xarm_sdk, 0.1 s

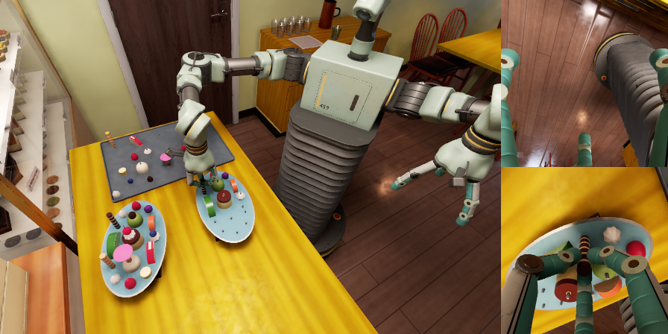R 553 -271 123, 1 0 -100, -99 14 -1, 8, tips 0 -12 146, 10 6 146, -11 7 146. L 391 312 311, 0 0 -100, 35 -94 0, 142, tips 0 82 147, 71 -41 147, -71 -41 147. Base. Camera 925 108 766, -59 -32 -74, -52 86 4
right.set_servo_cartesian([553.1, -271.5, 122.8, -179.6, 0.2, -97.8])
right.set_gripper_position(50)
right.move_thumb(0.0, -12.2, 145.7)
right.move_index(10.0, 5.6, 145.9)
right.move_middle(-11.1, 6.5, 145.8)
left.set_servo_cartesian([391.2, 312.0, 311.2, 179.8, 0.1, 20.6])
left.set_gripper_position(850)
left.move_thumb(0.0, 82.0, 146.6)
left.move_index(71.1, -41.0, 146.5)
left.move_middle(-71.1, -41.0, 146.5)
base.move(0.0, 0.0, 0.0)

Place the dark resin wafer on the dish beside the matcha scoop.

right.set_servo_cartesian([553.4, -271.4, 124.0, -179.9, 0.1, -97.7])
right.set_gripper_position(0)
right.move_thumb(0.0, -11.3, 145.2)
right.move_index(8.0, 4.1, 144.9)
right.move_middle(-9.6, 5.0, 144.9)
left.set_servo_cartesian([392.2, 311.7, 311.0, 179.9, 0.1, 20.6])
base.move(-0.1, 0.1, 0.0)
